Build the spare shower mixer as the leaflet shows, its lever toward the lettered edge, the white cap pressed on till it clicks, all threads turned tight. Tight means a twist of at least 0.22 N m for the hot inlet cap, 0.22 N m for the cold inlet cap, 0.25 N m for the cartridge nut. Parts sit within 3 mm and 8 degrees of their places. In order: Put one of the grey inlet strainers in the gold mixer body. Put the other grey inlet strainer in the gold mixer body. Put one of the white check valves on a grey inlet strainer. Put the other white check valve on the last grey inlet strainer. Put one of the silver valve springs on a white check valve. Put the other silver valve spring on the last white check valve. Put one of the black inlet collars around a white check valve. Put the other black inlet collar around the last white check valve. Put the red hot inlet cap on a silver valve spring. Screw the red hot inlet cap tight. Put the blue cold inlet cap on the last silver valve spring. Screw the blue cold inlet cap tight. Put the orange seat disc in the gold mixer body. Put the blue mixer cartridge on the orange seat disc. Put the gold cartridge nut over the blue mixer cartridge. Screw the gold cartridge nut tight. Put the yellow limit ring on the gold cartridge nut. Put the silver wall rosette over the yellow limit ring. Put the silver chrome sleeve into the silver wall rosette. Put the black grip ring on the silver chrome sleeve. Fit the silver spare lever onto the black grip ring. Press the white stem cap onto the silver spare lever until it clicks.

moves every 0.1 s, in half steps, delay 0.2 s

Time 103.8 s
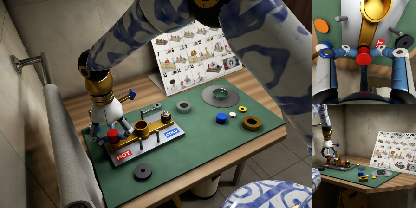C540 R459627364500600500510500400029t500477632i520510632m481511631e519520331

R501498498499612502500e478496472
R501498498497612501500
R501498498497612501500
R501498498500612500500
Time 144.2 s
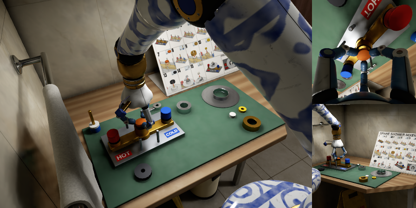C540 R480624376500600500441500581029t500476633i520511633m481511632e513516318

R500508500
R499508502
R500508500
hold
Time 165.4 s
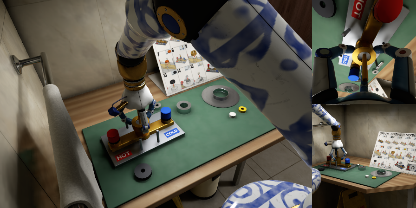C540 R480625376500600500476500597050t500468638i528517638m472517638e509518314

R502504496500612500500
R500504496500612500500i482493492e473522478
R499504497500612500500
R499504497499614502500
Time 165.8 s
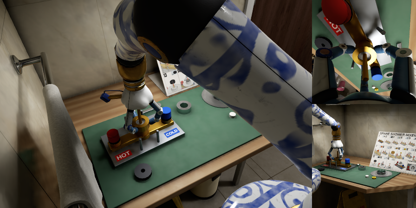C540 R480625376500600500547500588050t500468638i529517638m473518637e503522309

R502504496499612502500e476526482
R502504496498600499500
R500506496498584499500t500508497i486495495m512494496
R500506496500554500500t500502500i494499499m504498499
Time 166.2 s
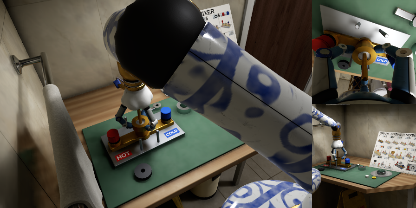C540 R480625376500600500599500516050t500468639i529517638m473517637e498526305

Rt500500501i500500501m500500501
R502504496500474500500t500500501i500501502m499501502
R501504498500434500500t500499502i500501503m498501503
R500500500500406500500t500498503i501501504m498502504e515482514
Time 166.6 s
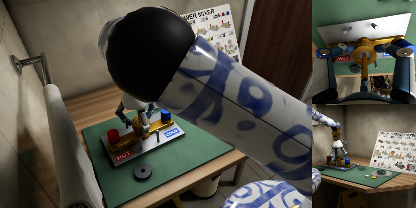C540 R480625376500600501599500486052t500466640i531517639m472517638e496529303

R500498500500394500500t500496505i503502506m496502505
R500498500500388500500t500495504i505502506m495502504
R500498500500388500500t500496502i503502503m495501503
R500498500500388500500t500498500i501500500m496501501e520482518
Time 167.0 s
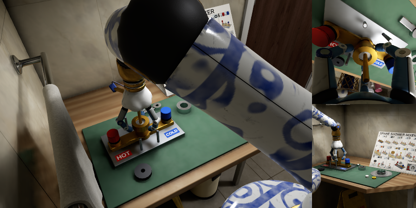C540 R480626376500600500590500544058t500464643i533519643m470519642e499525306

R500498500500388500500t500498499i500500498
R500500500500388500500
R501498503500388500500
R501498503500390500500t500499500
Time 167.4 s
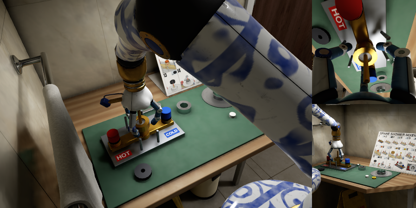C540 R480626375500600500516500599066t500459645i536521645m464521644e504521310

R500498500500388500500
R500498500500388500500e521490517
R500498500501390498500
R500500500501390498500
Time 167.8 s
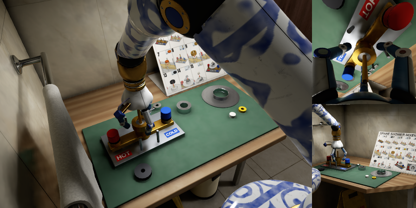C540 R480625376500600500437500578068t500458644i536521644m464521644e510517315

R500498500500388500500
R502498501500388500500
R500500500500388500500
R500498500500388500500
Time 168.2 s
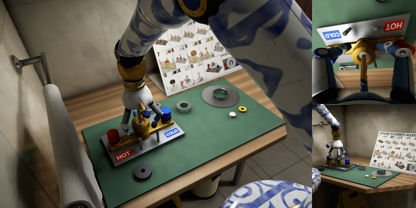C540 R480625376500600500400500506068t500458644i536521644m464521644e515515319

R500498500500390500500
R502498501500390500500e521498517
R500500500500388500500
R500500500501388498500
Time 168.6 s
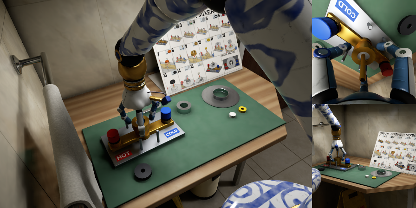C540 R480625376500600500429500430068t500458644i536521644m464521644e520514325

R502498501502392501500t500502497i498499497m502499497
R502498501500404500500t500506493i493496490m507496490
R500500500500422500500t500511489i490494489m510494489
R500500500500456500500t500510495i496498499m504497499
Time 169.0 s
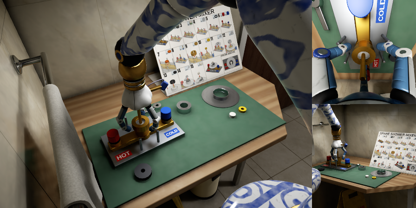C540 R480625376500600500502500400065t500459643i535520643m465520643e525514329

Rt500498501i501501500m499500500
Rt500500504i495497498m506497498
Rt500506501i488493493m514493492
R500500500500504500500t500513497i483490491m518490491
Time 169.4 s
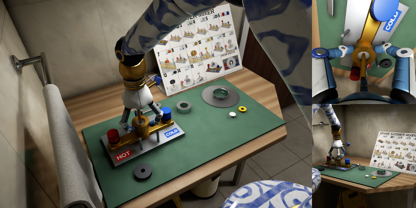C540 R480625376500600500530500405054t500466638i530518638m469517638e528514331

R500500500500526500500m516491492
R500500500500554500500
R500500500500584500500e478498481
R500500500499604502500
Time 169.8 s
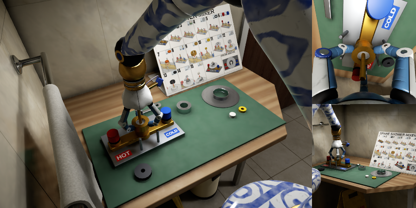C540 R480625375500600500516500401050t500466640i528516635m472516636e527514331

R500500500499610502500i485492493
R502500501500610500500
R502500501498612499500e472504475
R503500499499612502500
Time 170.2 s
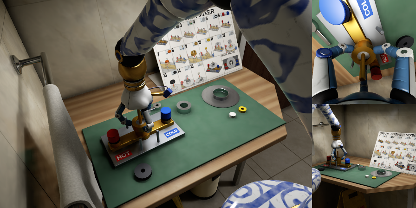C540 R479625376500600500444500417050t500466640i528515635m472516636e523514327

R501500498499612502500
R503500499500612500500
R503500499498612499500
R502500496499610502500
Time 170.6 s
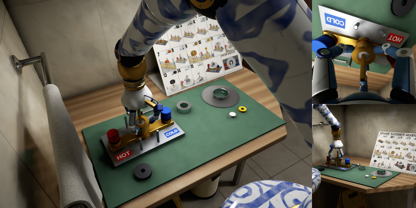C540 R479625376500600500401500487049t500466640i528516635m472516636e517514322

R502500496500610500500e473508474
R502500496500612500500
R502500496500612500500
R502502496499612502500t500511496i485493494
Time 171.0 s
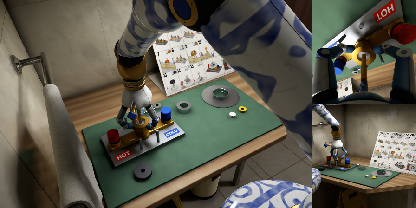C540 R480625376500600500417500556049t500467640i528516635m472516636e512516317

R502502496500612500500e472516475
R502500496500612500500
R500502496500612500500
R500502496500610500500
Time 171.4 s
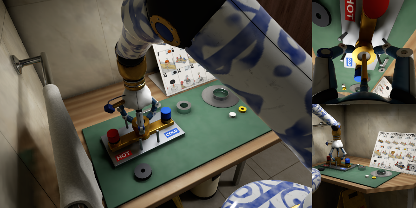C540 R480625376500600500486500599049t500467640i528517635m472516636e507519313

R500502496498610499500e473522478
R500502496498612499500
R500502496500612500500
R500502496500610500500e477524478
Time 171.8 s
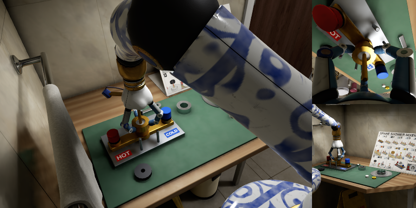C540 R480625376500600500572500570049t500467640i528517635m472517636e501523308

R500502496498600499500
R500502496498584499500t500509497i488494495m511493495
R500504496500554500500t500503499i495498499m504498499
R500502496500518500500t500499501i500500501m500500501
